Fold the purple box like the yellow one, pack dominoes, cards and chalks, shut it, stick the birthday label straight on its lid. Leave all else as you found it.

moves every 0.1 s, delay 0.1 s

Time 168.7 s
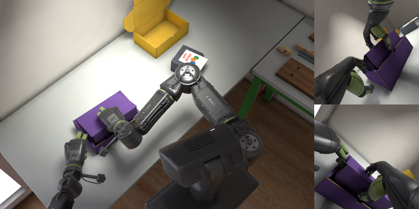C558 R453783403488592537437464569057t515511625i524584625m506583625r490541561l478540555e529735422 L429793383497581559503559419044t514482624i524423626m506424625r490460566l479461560e412754264

R511506488501500500500 L491481491
R510508489498500498500 L491474491i499504499
R509512491494500495500i499496500m500497500r500500499 L496481495i500493501
R507515495491500492500r500501498l500501499 Li501491501
R503514499491500492500t501501500i500497500l500501498e503503502 Li501493501
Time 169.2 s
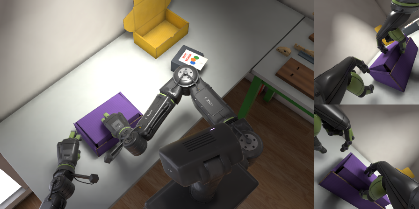C558 R458787397489593535437466570048t514517624i524581625m506579625r490541561l478540555e529738421 L425785379497582557503557418040t514482624i523432625m506424625r490460566l479461560e411745260

R501509501492500494500t501495500i501500500m500503501r500500504l500500503
hold
R502504499498500498500m500503500
Rt500498500r500500502l500500502
hold
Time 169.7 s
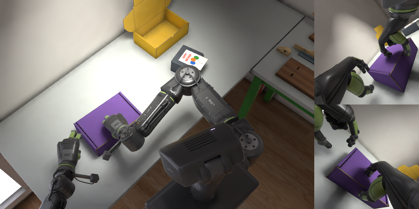C558 R458790397496597526435478573054t515513624i523582625m506581625r490541564l478540558e530738422 L425785379497582557503557418043t514482624i524425626m506424625r490460566l479461560e411745260

R500500501500500500500r500499501
Rr500499501l501499501
R501500500i501499500
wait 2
R501502499499499499500
R502503499498499498500 L502498499
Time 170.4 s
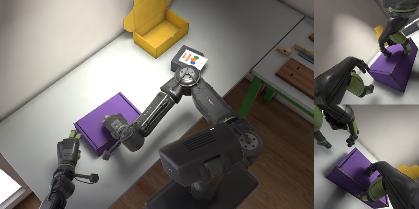C558 R458790397496596526435478572054t515512624i524582625m506582625r490540566l479539560e530738422 L425785379497582557503557418043t514482624i524425626m506424625r490460566l479461560e411745260

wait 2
Ri500497501
hold
L500497500
R501498500 L500485500
R502491500i501497500 L501472501499500500500
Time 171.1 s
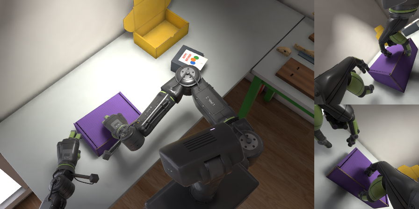C558 R458790397496597525434479572055t515512624i523582626m506582625r490540566l479539560e530738422 L425784379497582557503557418043t514482624i524425626m506424625r490460566l479461560e411745259

R503481498500500499500 L501465500
R505472496i500500499 L502465499
R504464497i500501500e500479499 L502471499
R502463499e502476500 L501479500
R501476500i500501500e500487499 L501490500
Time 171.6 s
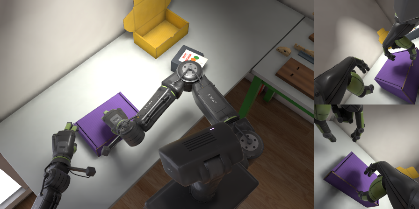C558 R459777396497597525434480572054t515512624i524580626m506582625r490540566l479539560e530732422 L425767379497582557503557418043t514482624i524425626m506424625r490460566l479461560e411736259

Re500497500 L501496500
hold
hold
L502499500 B500499499
B499494489
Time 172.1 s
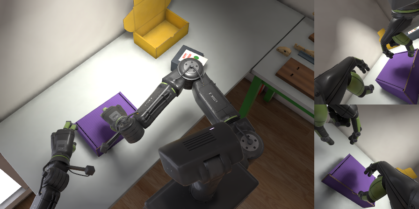C558 R459774396498597525434480572054t515512624i524581625m506582625r490540566l479539560e530729422 L425766379497582557503557418043t514482624i524425626m506424625r490460566l479461560e411734258

B497485472
B496476455
B495471445
B494469442
B495472448
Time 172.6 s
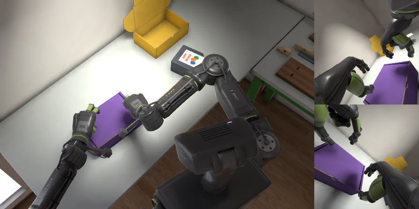C558 R482774411501597525445480581054t515512624i524581625m506582625r490540566l479539560e553729426 L446766400505582556491557418043t514482624i524425626m506424625r490460566l479461560e414734279

B496480462
B498490481
hold
R497499498
hold
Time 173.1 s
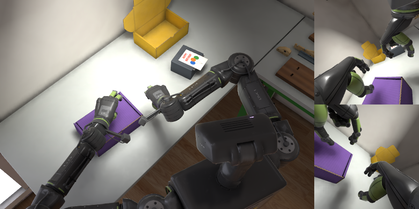C558 R498774419503597525453480586054t515512624i524581625m506582625r490540566l479539560e574729428 L461766411510582556484557419043t514482624i524425626m506424625r490460566l479461560e419734297

hold
hold
R514489510t500508500i500492500m500492500 L488497486499499501500
R524481520501499501500t500512500i500488500m500488500 L471496471497498502500
R535484528503496504500t500511500i500489500m500489500 L466494465495496505500
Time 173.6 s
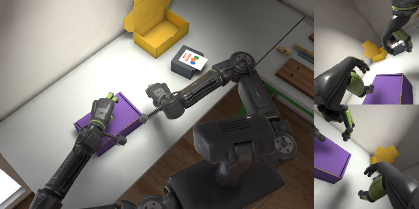C558 R501771422503597525453480586045t515516625i524576626m506577625r490540566l479539560e576728428 L456766407509583555484555418043t514482624i524425626m506424625r490460566l479461560e419734294

R541494532505492508500t500509498i499495499m500496499l500500499e571504507 L468494466494495506500
R545500535506490510500t500502500i500498500m500498500l500500501e582509500 L469495467492495507500
R545500535507490510500t500507498i499495499m500495499r500500499l500500499e585514491 L469495467492495507500
R544500535507490510500t501518495i499489498m500490497r500500497l500500498e586516481 L468495466492495507500
R543500534507490511500t500502500i500499500m500499500r499500500l501500500e581516471 L467495467492494507500
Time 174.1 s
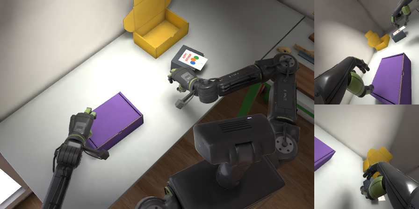C558 R523768440484593534444463575022t515529623i523565625m506566624r490540565l479539559e614731429 L438763388495589545487544411043t514482624i524425626m506424625r490460566l479461560e425736273

R543500534507490511500t499492502i501505501m500504501r500500502l500500501e576513463 L467495467492494508500
R544500536507490510500r500500502e565509458 L467495467492494508500
R544500536507490510500m500502501e554506457 L467495468492494507500
R543500536507489511500m500501501 L467494469493495506500
R542500536507489511500 L473496474495497504500
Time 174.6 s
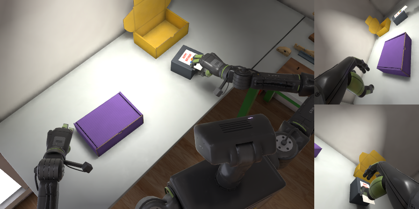C558 R546768460460582540441443557027t515526624i524568625m506568625r490540566l478539559e651737409 L419761369478593530492529405043t514482624i524425626m506424625r490460566l479461560e431740261

R540500535507490510500 L481498481
R528502523505493507500 L490499491
R515504512502496504500
R507505507501497503500
R506505507502497503500
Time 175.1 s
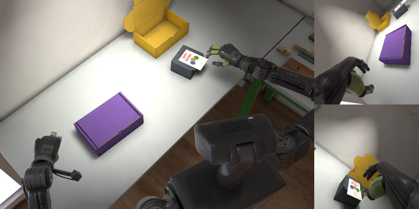C558 R561770472445573541442431544028t514525624i524568625m506569626r490540566l478539559e661739398 L412761362476593527493526404043t514482624i524425626m506424625r490460566l479461560e434742256

R507507506502497502500
R508506507501498502500e499513498
R507505507501498503500e500512498
R508507507501498503500
R506512507503497503500
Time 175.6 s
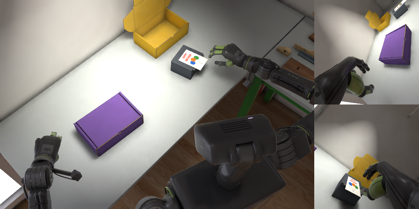C558 R564773476439569540443428539028t514525624i524568625m506569626r490540566l478539559e661745397 L412761363476593527493526404043t514482624i524425626m506424625r490460566l479461560e434742256

R504532505503496503500 L500499500
R500544505503496504500
R492540508
R486527509
R490511506
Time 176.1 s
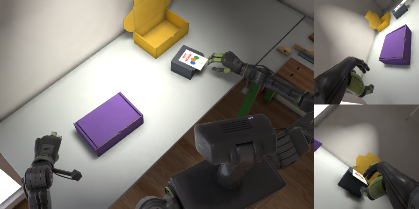C558 R564791479434564539445423533028t514525624i524568625m506569626r490540566l478539559e656759398 L412760363476593527493526404043t514482624i524425626m506424625r490460566l479461560e434742256

hold
hold
hold
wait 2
R499500500 L499500500
hold
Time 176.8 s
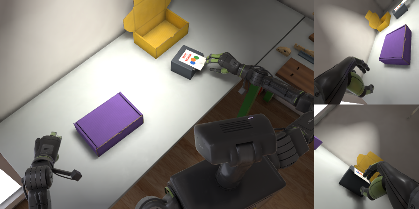C558 R562792480434564539445423533028t514525624i524568625m506569626r490540566l478539559e654762400 L412761363476593527493526404043t514482624i524425626m506424625r490460566l479461560e434742256

L499500500
hold
hold
R493499504
R485499508
R482500510499501500500
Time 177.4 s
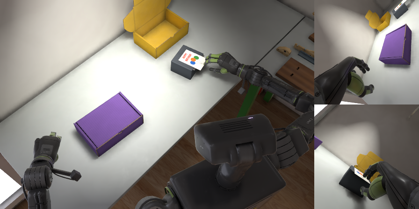C558 R560792481434564539445423533028t514525624i524568625m506569626r490540566l478539559e652763402 L411761362476593527493526404043t514482624i524425626m506424625r490460566l479461560e434742256

R483500509
R487499507500500500500
R491499505
R496499503
hold
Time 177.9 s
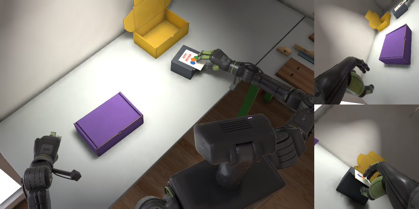C558 R553792485434564539445423534028t514525624i524568625m506569626r490540566l478539559e647765406 L411761363476593527493526404043t514482624i524425626m506424625r490460566l479461560e434742256

hold
Rt501505500i500495500m500495500
R500500500
Ri500495500m500494500
Rt500503500i500495500m500494500
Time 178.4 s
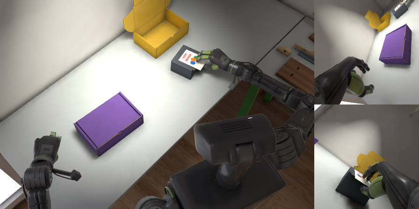C558 R552792485434564539445423534019t515529624i524564625m506564626r490540566l478539559e647765406 L411761362476593527493526404043t514482624i524425626m506424625r490460566l479461560e434742256

Rt500503500i500495500m500494500
Rt500503500i500495500m500494499
Rt500503500i500495500m500499499
Rt500504500i500495500
Ri499500500
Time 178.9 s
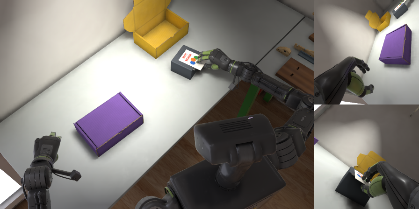C558 R552792485434564539445423533009t515533624i525557626m506558625r490540566l478539559e647765406 L411761362476593527493526404043t514482624i524425626m506424625r490460566l479461560e434742256

Rt500504500
Rt500501500i499496499
Rt500504498i499493498m500498499r500500499
Rt501507498i499491498m500496499r500500497l501500497
Rt500506498i499493498m500498499
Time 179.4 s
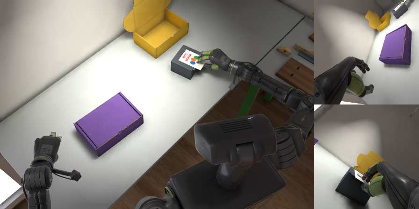C558 R552792485434564539445423533006t515536624i524557626m506558624r490540565l478539559e647765406 L411761362476593527493526404043t514482624i524425626m506424625r490460566l479461560e434742256

Rt500504499r500500497
Rm500499499r500500497l500500498
Rt500501500r500500497l500500498
Rt500503499i498493497m500498499r500500497l500501498
Rm500498500r500501497l501501498
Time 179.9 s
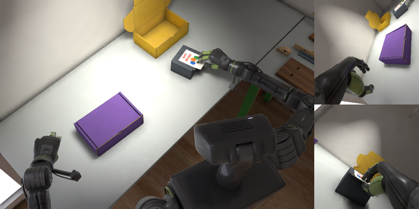C558 R552792485434564539445423533002t515538623i524556626m506556624r490540560l479539555e647765406 L411761362476593527493526404043t514482624i524425626m506424625r490460566l479461560e434742256

R500501500t501503499l501501498 L501500503t501495500i500506500m500505500
R500498500r500501498l500501498 L504503512501498497500
R501494500 L508506521501496494500t500495500i500506500m500505500
R501486500r499501498l500501499 L508508524502492488500t500496500i500504500m500505500
R501478500t501503499i500496499l500501499 L508508524504489483500t500496500
